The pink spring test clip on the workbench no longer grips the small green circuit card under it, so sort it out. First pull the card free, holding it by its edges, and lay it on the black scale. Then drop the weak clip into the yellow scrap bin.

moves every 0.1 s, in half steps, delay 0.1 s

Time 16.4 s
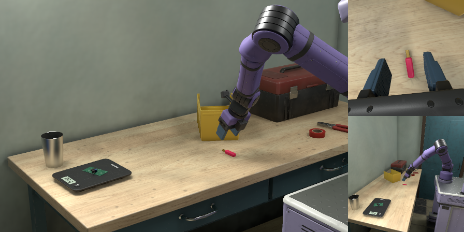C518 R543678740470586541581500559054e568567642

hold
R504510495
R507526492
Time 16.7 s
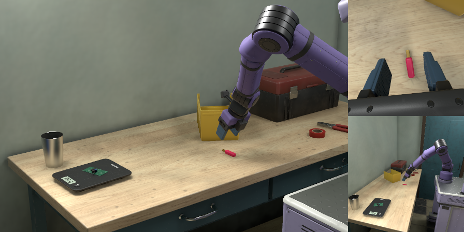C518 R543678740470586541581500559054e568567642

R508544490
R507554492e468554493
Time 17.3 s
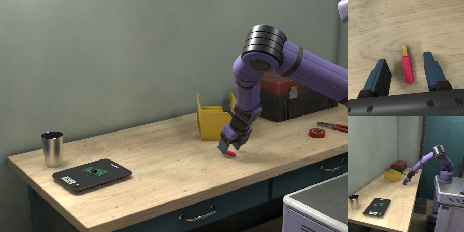C518 R544692739470586541581500559054e560581639

R501504498
hold
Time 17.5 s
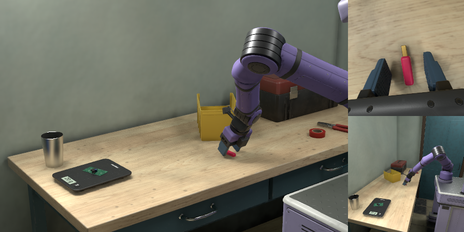C518 R544693739470586541581500559054e560581639

hold
R503498499500500500460
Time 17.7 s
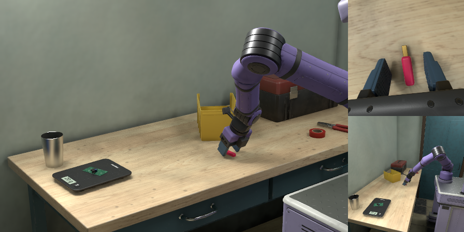C518 R544693738470586541581500559054e560581639

R503498499500500500460
R503498499500500500460
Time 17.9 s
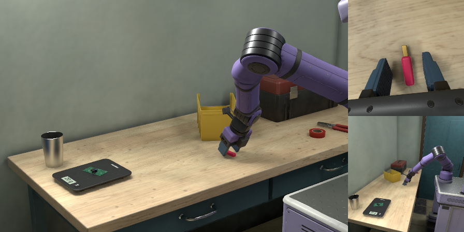C518 R544693738470586541581500559028e560581639

R503498499500500500471
hold
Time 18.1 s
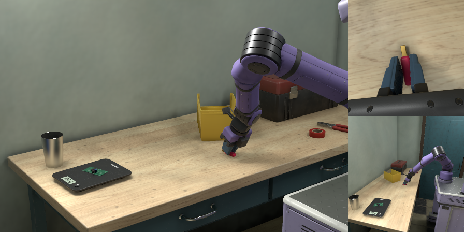C518 R544693738471587541581500559015e560581639

hold
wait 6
R502486501
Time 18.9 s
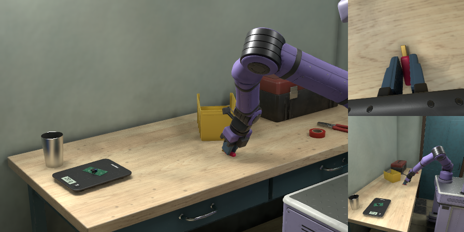C518 R544693738471587541581500559015e560581639

R502470501
R503448503
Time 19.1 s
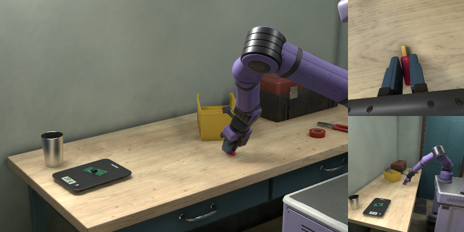C518 R544691739471587541581500559015e560580640

R501432509
R499414523
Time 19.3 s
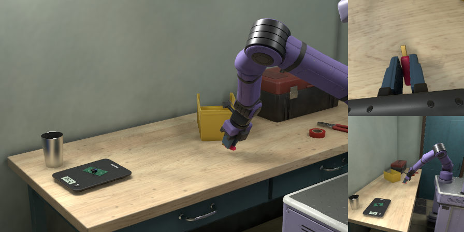C518 R544683740470586541581500559015e565571641

R498408538502502501500e552422532
R494412552
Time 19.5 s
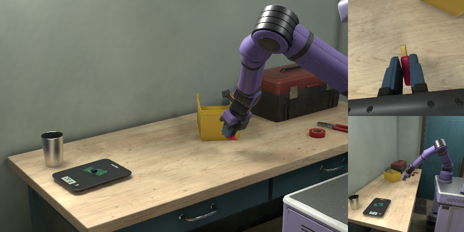C518 R544676743471586541581500559015e568567642

R493418564501502503500
R492432577503502503500
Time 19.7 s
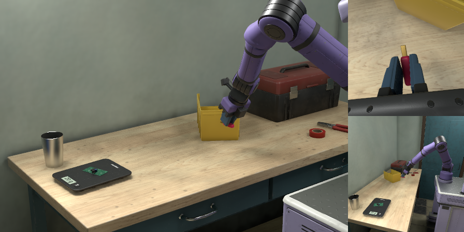C518 R543666749471586542581500558015e573560646

R491442587
R488458592502502501500
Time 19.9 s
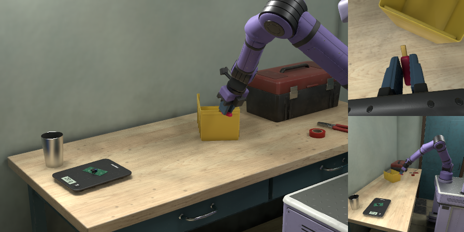C518 R542659758470585543582500558015e574558650

R489470597502504501500e481524562
R488482599504502502500
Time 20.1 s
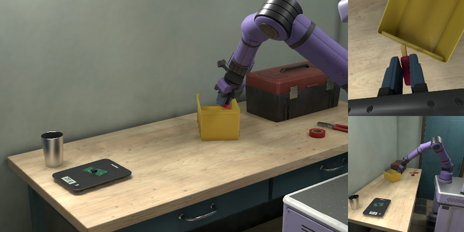C518 R540655771471585543583500556015e571562660

R490492599503502503500
R490506599
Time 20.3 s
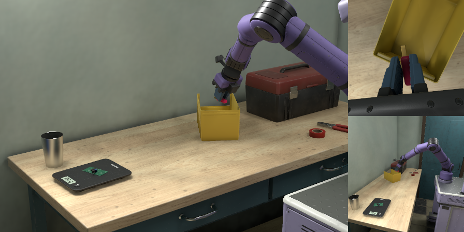C518 R539654782471585544583500556015e569566668

R489520597503502503500
R489534584e486550576
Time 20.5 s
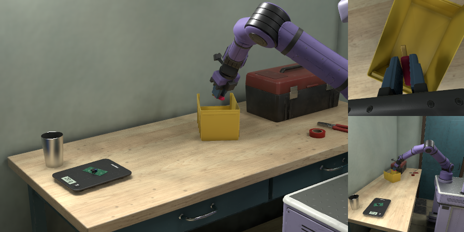C518 R538655791471585545583500555015e567569672

R492544568e490548567
R496542542502502501500e491538544
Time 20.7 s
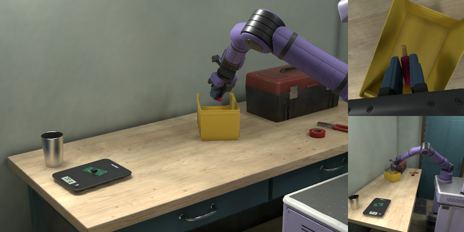C518 R537660800470584545584500555015e566575681

R500536517
R501516503
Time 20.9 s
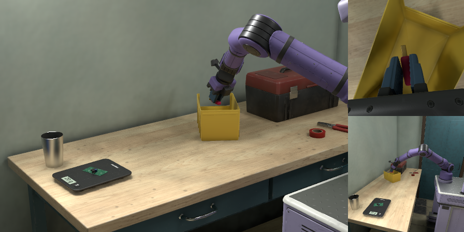C518 R536665804470584546584500554015e565579686

hold
R501498498
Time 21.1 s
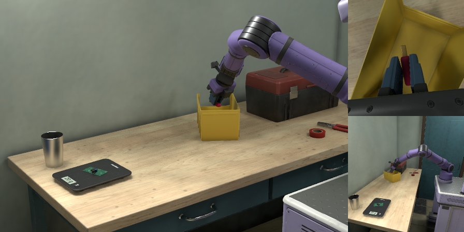C518 R536666804470584546584500554015e564581687

hold
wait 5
R502498496500500500525
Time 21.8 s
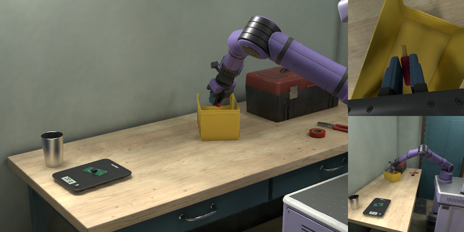C518 R536666804470584546584500554015e564581687

hold
R501496498
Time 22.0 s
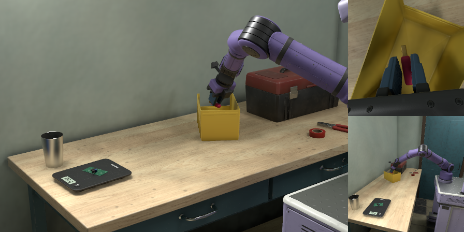C518 R536666804470584546584500554039e564581687

hold
R501492498
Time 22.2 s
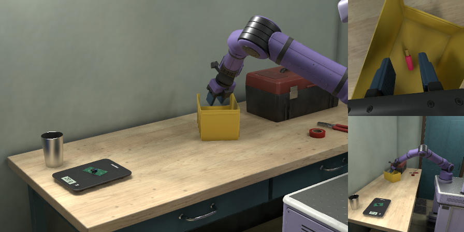C518 R536666804470584546584500554040e564581687

R501480498
R503460497
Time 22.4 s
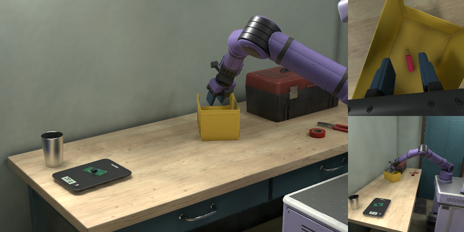C518 R536664804470584546584500554040e564580686

R506442491
R509430489500500500540
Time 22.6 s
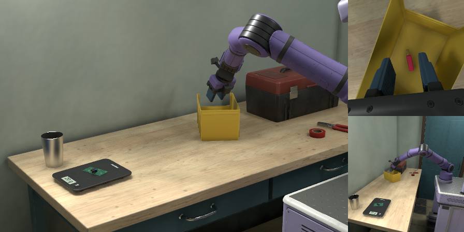C518 R537660804471584546584500554040e565579686

R511432483500500500540e518460477
R513440484500500500540
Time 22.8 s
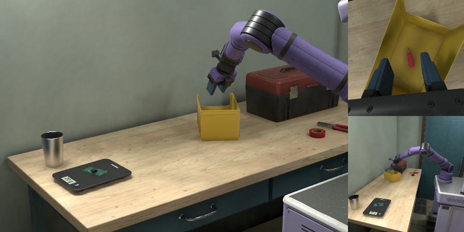C518 R537653802471584546584500554056e566576683

R508456486500500500527
R504474491
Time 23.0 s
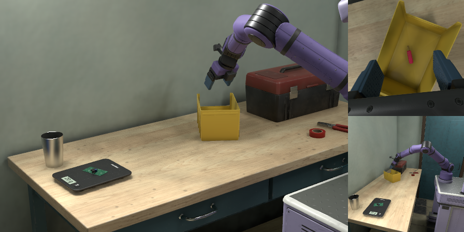C518 R539647801470584546584500554092e568571681

R504490495
hold
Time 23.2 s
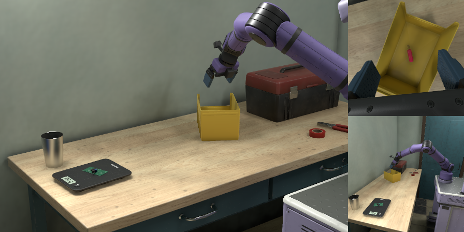C518 R539645800471584546584500554094e568570679

hold
hold
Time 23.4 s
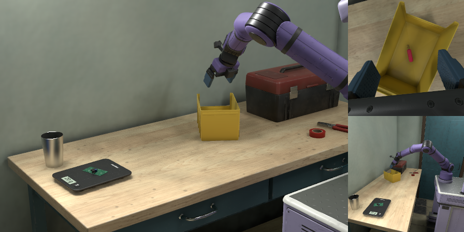C518 R539645800471584546584500554094e569569679

hold
hold
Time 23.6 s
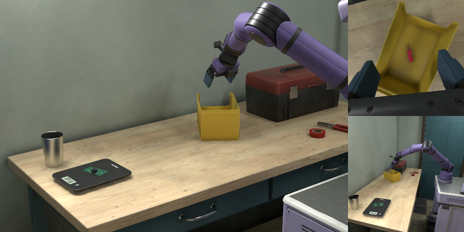C518 R539645800471584546584500554094e569570679

hold
hold
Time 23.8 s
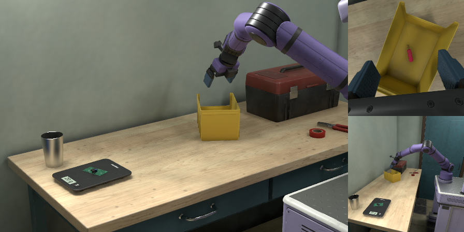C518 R539645800471584546584500554094e569570679

hold
hold
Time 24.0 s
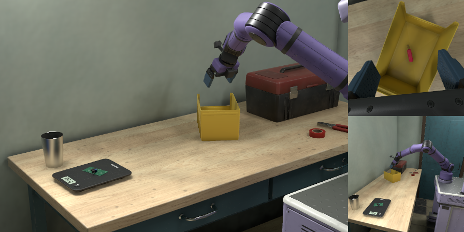C518 R539645800471584546584500554094e569570679

done
